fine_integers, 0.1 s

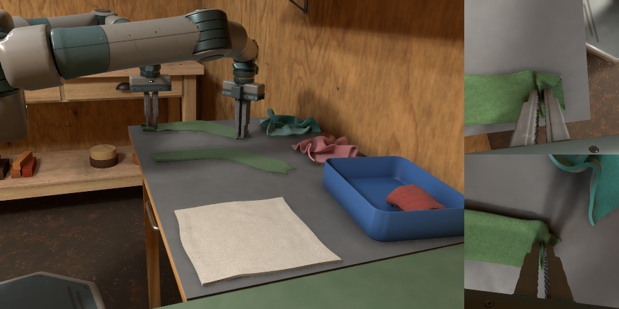R 736 -98 815, 0 0 -100, 44 -90 0, 9. L 508 108 815, 0 0 -100, -98 20 0, 9. Base. Camera 76 -1135 1203, 48 80 -35, 86 -51 3
73607,-9842,81457,30615,7011,-16,851,50811,10773,81476,-19872,24326,88,929,0,0,0

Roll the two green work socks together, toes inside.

73380,-9329,81346,30591,7018,-18,553,51376,10623,81386,-19857,24292,63,629,10,12,1
